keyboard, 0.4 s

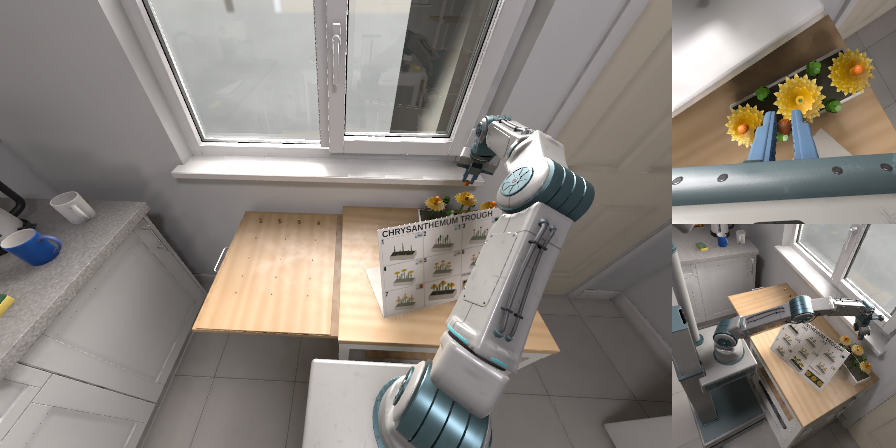R 473 499 710, 17 94 29, 86 0 -50, 15. Base. Head 3 46. Camera 769, 0 72 70, 100 0 0

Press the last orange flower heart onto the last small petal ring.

> d23 f36 w4 e2 x3
